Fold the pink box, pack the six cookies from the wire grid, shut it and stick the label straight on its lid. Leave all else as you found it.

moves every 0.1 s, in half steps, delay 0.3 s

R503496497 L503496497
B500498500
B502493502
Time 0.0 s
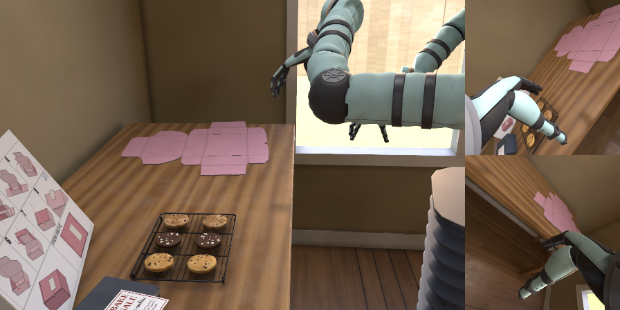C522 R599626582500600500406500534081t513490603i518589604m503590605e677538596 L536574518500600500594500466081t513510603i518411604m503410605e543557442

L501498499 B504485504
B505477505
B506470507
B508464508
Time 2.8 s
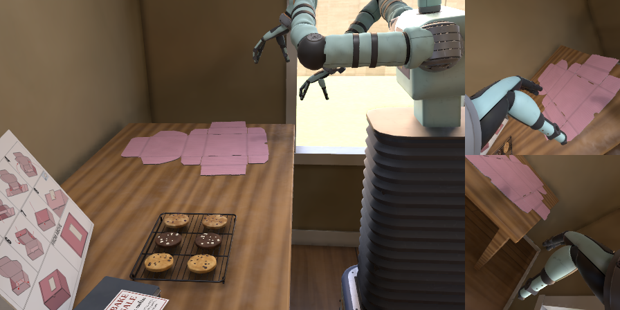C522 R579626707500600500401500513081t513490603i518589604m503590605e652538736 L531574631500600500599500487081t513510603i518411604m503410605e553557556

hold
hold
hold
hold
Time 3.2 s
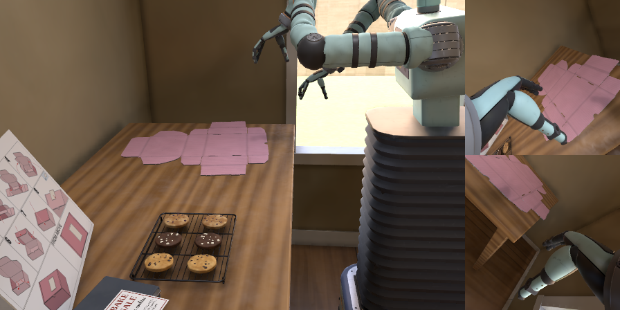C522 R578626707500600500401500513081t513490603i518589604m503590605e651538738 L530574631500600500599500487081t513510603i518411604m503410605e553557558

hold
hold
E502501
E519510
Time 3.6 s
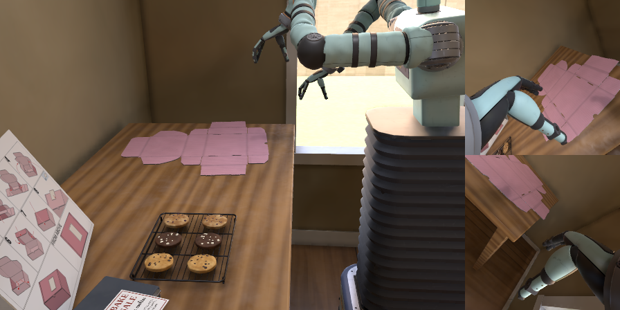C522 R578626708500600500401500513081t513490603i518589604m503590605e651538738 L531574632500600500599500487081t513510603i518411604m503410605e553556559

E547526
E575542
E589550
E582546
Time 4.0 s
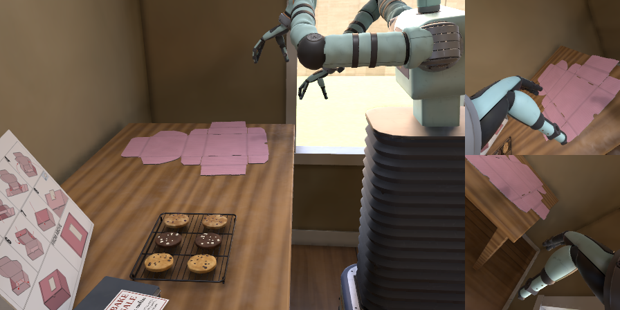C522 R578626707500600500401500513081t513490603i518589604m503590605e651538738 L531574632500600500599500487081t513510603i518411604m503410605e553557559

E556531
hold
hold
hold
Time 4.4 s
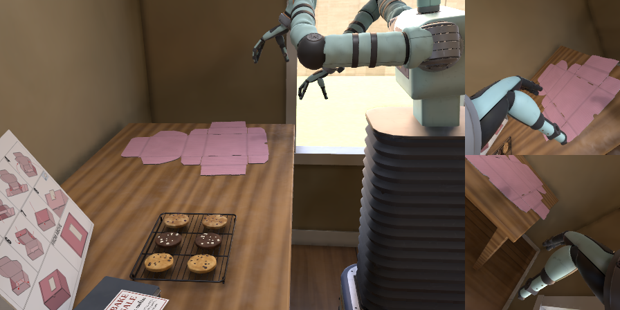C522 R578626707500600500401500513081t513490603i518589604m503590605e651538738 L531574632500600500599500487081t513510603i518411604m503410605e553557559

hold
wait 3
Lt512493502i500495498m500498500
Lt538470498i502487494m500489498
Lt550444484i503475484m500477493
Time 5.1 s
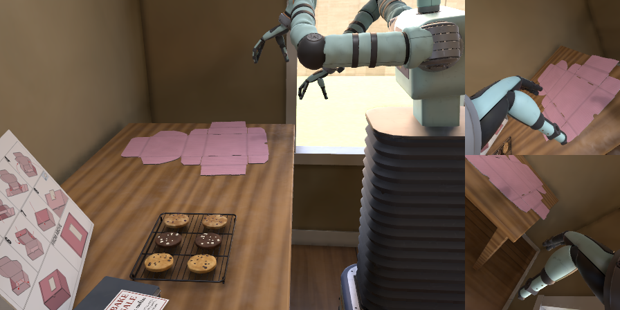C522 R578626707500600500401500513081t513490603i518589604m503590605e651538738 L531574632500600500599500487081t513510603i518411604m503410605e553557559

Lt536426467i504476482m500468485
Lt503429460i503480482m500477487
Lt483452472i502490490m500487490
Lt485478487i501495494m500494494
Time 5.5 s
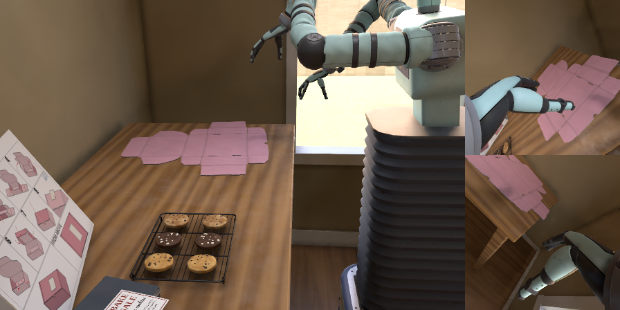C522 R578626707500600500401500513081t513490603i518589604m503590605e651538738 L531574632500600500599500487069t558475598i520393595m503394602e553557559

Lt492494498i501501501m500502502
Lt494503507i502508508m500533516
Lt489510512i502518515m501578505
Lt483515513i502519514m501585467
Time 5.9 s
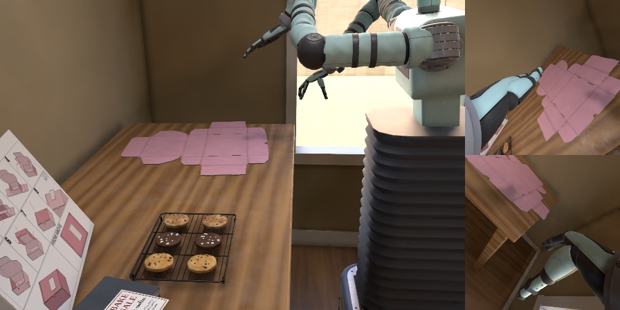C522 R578626707500600500401500513081t513490603i518589604m503590605e651538738 L531574632500600500599500487026t552416564i522380583m503375589e553557559

Lt483514508i501514509m501557451
Lt487509505i500510505
Lt493503499i499508504m500502486
Lt498502500m500500494
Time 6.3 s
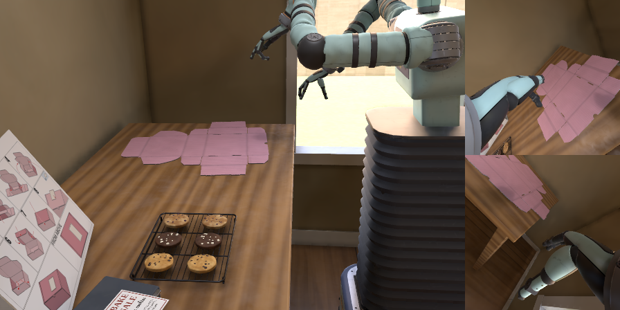C522 R578626707500600500401500513081t513490603i518589604m503590605e651538738 L531574632500600500599500487000t541424576i524395596m504449595e553557559

Lt500502500m500499496
Rt512507502i500505498m500502500 Li500501500
Rt538530498i502515492m500512498
Rt550556484i503522487m500526491 Lt499501500
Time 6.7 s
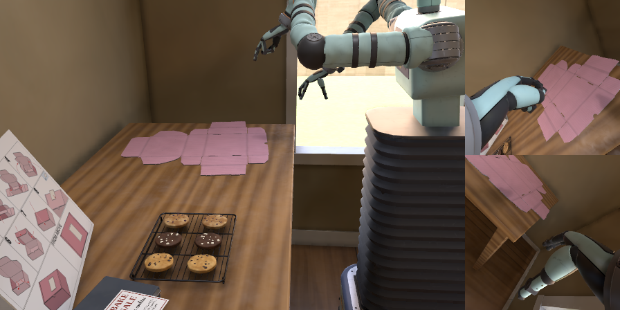C522 R578626707500600500401500513081t513490603i518589604m503590605e651538738 L531574632500600500599500487000t528432578i524407602m504467556e553557559

Rt536574467i504525481m500532485
Rt502571461i503518485m500526484
Ri502510490m500512490
Rt485522487i501504495m500505495
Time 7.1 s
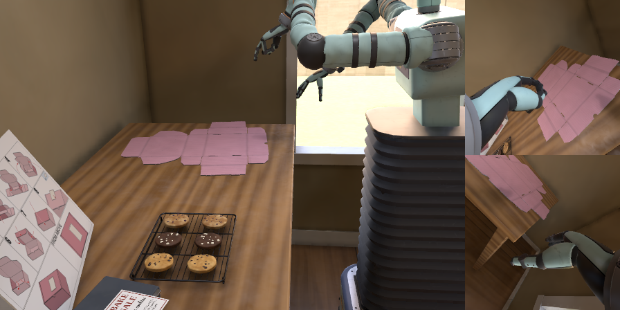C522 R578626707500600500401500513075t548514603i519601599m503602603e651538738 L531574632500600500599500487000t528434579i524408602m504466554e553557559

Rt492507497i501500499m500498502
Rt494496507i501492507m500461518
Rt489489513i502485511m501418505
Rt482484513i502485510m501414466
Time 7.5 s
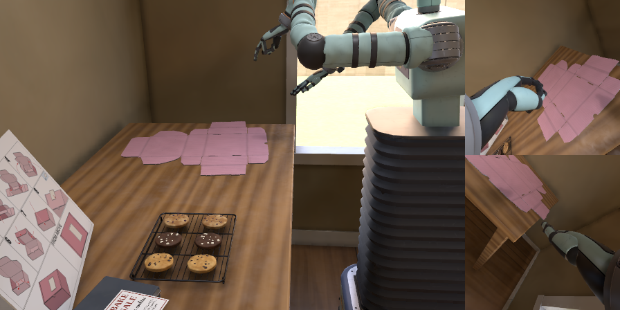C522 R578626707500600500401500513026t553582565i522616586m503626588e651538738 L531574632500600500599500487000t527434579i524408602m504466554e553557559

Rt480487508i502488507m501446448
Rt487492504
Rt494497500i500498501
Rt499498500i500500499m500500495
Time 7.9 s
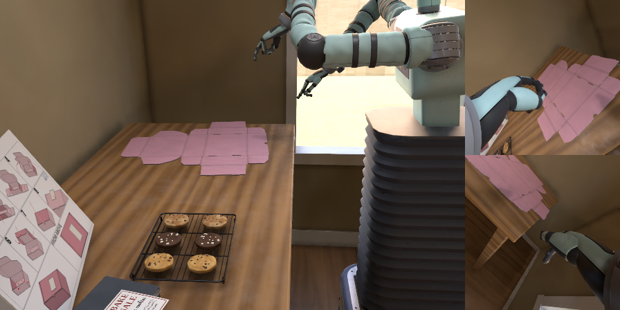C522 R578626707500600500401500513000t537572578i524598600m504538581e651538738 L531574632500600500599500487000t527434579i524408602m504466554e553557559

R500496500t500498500i500499500 L501496494
R472498501500500502500t500498500i500501499 L492490469500504502500
R439500495t500499500i500502499e515642520 L480484440500510504500e497506474
R420504488500498502500i500503498e477642509 L472486423502514504500
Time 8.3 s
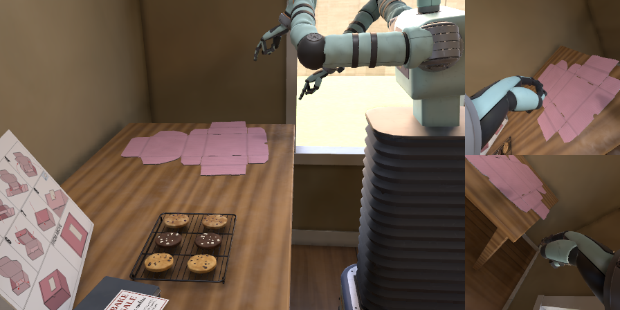C522 R578626707500600500401500513000t528567579i524592603m504533554e651538738 L531574632500600500599500487000t527434579i524408602m504466554e553557559

R404506488500496504500 L461502410502516504500
R392508487501496506500 L450520403502516504500
R388508488501496506500i501503498 L444538410503516506500
R388508490501498506500i501503498 L442554423501516506500
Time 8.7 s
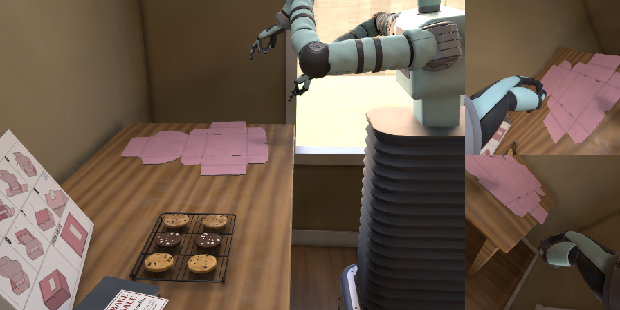C522 R564627707499600500401499512000t528566579i523590604m504533553e651561741 L525572619498600501598503479000t527434579i524408602m504466554e553561549

R388508492501498508500i501503498 L441568433501514506500
R390508492501498508500i500503498 L442576443501514506500
R390510492503498510500i500503498 L443582451500514504500
R388510492503498510500i500503498 L444586457500512504500
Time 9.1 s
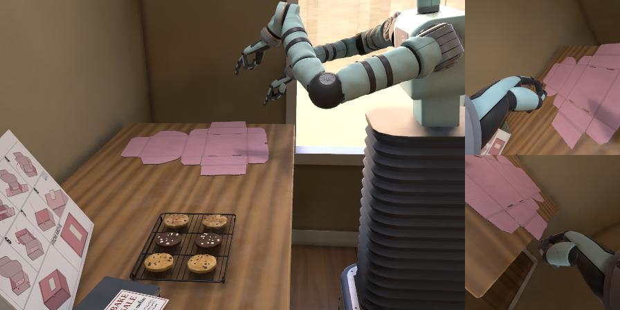C522 R539630704496600499400496509000t528566579i524589604m504533553e633580737 L512582601495600503594506467000t527434579i524408602m504466554e557576533

R388512492501496510500i501503498 L445590463501510506500
R392516489501496510500i501503498 L448592468503510506500
R392518489501496512500i501503498 L448594472502510504500
R396524489502496514500i500503498 L449594476500510504500
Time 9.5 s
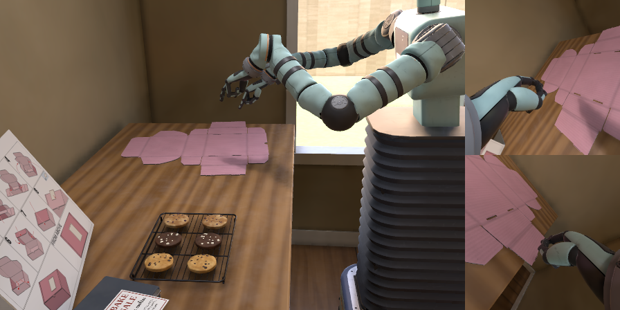C522 R514633702492600500401492506000t528566579i524589604m504533553e614588726 L499601591492600504591509458000t527434579i524408602m504466554e564589526

R411538481502492520500i500503498 L449594480500508504500
R433544478503490522500i500504498 L450596484502508504500
R465528490502494516500 L450596486502508504500
L456586489500506504500
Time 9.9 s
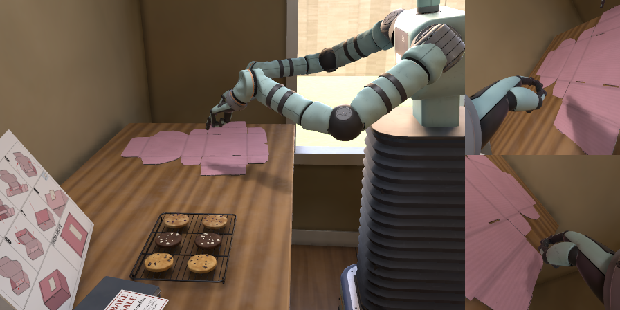C522 R490639699484599499401484501000t528566579i524589604m504533553e595590711 L487622585491599506587511452000t527434579i524408602m504466554e568595526

Ri501503498 L477548495
Ri501503498 L496512500500500504500
Ri501503498
Ri500503498
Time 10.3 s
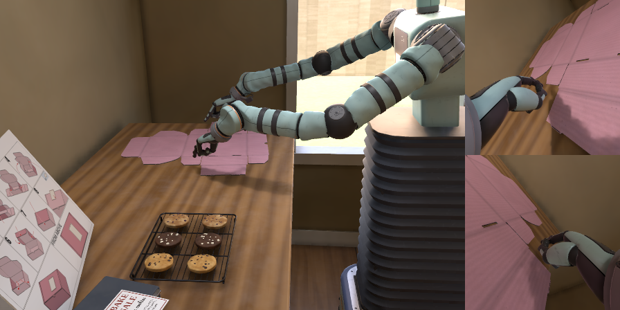C522 R482644696476597499403476496000t528566579i524589604m504533553e587591700 L477641582490599507584513448000t527434579i524408602m504466554e567596534

Ri500503498
Ri500503498
R506494499i500504498 L504494501
R508492499 L506492503
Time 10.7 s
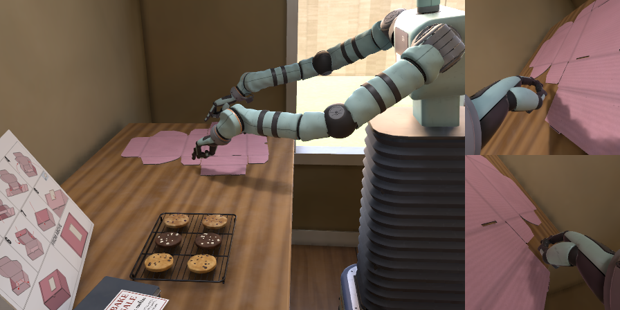C522 R482644697476597499403475497000t528566579i524589604m504533553e587591701 L476643582488599507584514448000t527434579i524408602m504466554e567597535

hold
Ri501503498
Ri501503498
Ri501503498 L502496500
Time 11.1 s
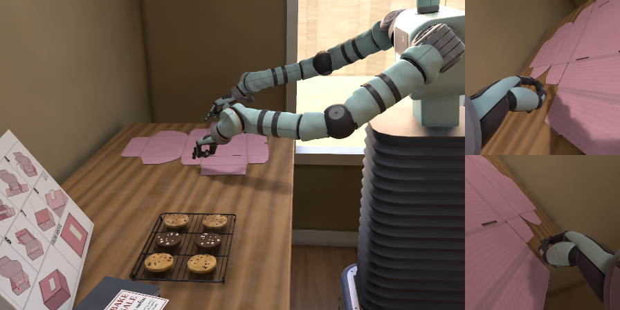C522 R483644697476597499403476497000t528566579i523589604m504533553e588591701 L476643582488599507584514448000t527434579i524408602m504466554e567597535

Ri500503498
Ri500503498 Le502508520
Ri500503498 Le506516530
Ri501504498 Le506516530
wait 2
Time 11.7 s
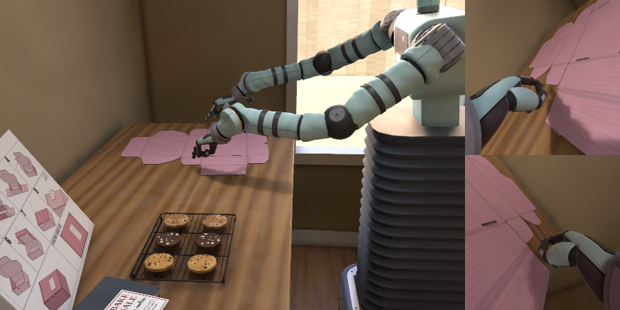C522 R483644697476597499403476497000t528566579i523589604m504533553e588591701 L476642582488599508584514448000t527434579i524408602m504466554e567598536

hold
R501520496i500503498 L502520498
R501540494i500503498 L502542500
R501536494i500503498 L502538502
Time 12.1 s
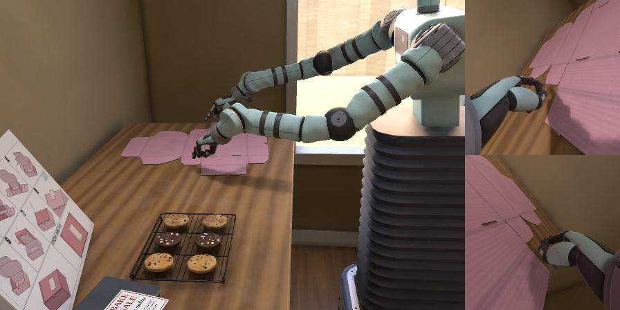C522 R483644697476597499403476497000t528566579i524589604m504533553e588591701 L476643582488599507584514448000t527434579i524408602m504466554e568600540

R503520494i500503498 L504522501
R511506491i501503498 L511506507
R519504488i501503497 L517500510
R525502487 L522500511
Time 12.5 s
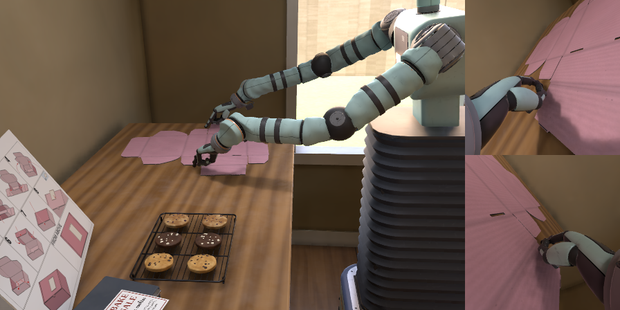C522 R482651696475597499403475497000t528566579i524589604m504533553e586592696 L476650582488599508584514448000t527434579i524408602m504466554e569600542

R533500488 L527498507500502498500i501502501
R549496486501492494500i501499499 L539496491498508496500
R565492484503482492500 L549496476498512496500
R572492481503476490500i501496501e543498555 L553496469498514496500i501504502
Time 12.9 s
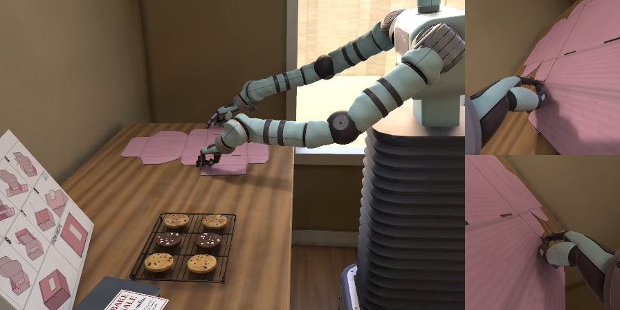C522 R485652694475597499403475497000t528566579i524594601m504533553e589595698 L479651584488599507584514448000t527434579i524406601m504466554e571603541

R572492479503476490500i500495501 L553494469495516495500i500504502
R568492481503478490500 L551496470495516495500i500505502
R568492481503478490500i500497501 L550498468497516494500i500503501
R568494481503476490500i500499501 L550496468497516494500i500504501
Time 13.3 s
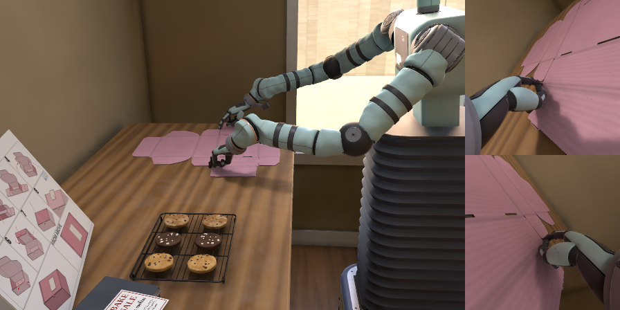C522 R498651691481598499403481484000t528566579i525593600m504533553e599597709 L489650580490599506579512440000t527434579i525406601m504466554e577609533

R568494481503476490500 L551496470495514495500
R568494479502476488500 L549496470495514495500
R566494480502476488500i501499501 L549496470495516495500
R566494480503478490500 L549496470495516495500i500503501
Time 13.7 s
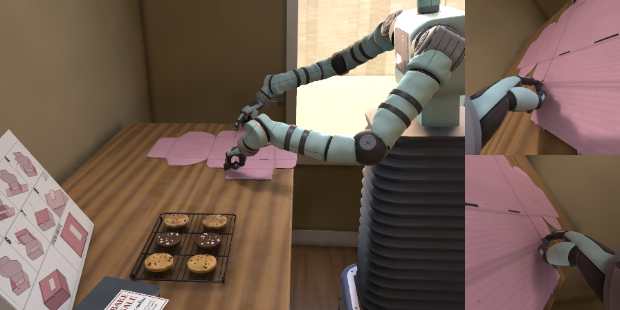C522 R513650687487599498406487468000t528566579i524592601m504533553e607595718 L500650573494600505572508431000t527434579i525407602m504466554e583611523

R566494480503478490500i501498501 L551498470495516495500e525500471
R566494480502476488500 L551498470495516495500e525500471
R560492480503478490500i501498501 L547498472495514495500i500503501
R535484490501486494500i500498502 L528498482497508494500
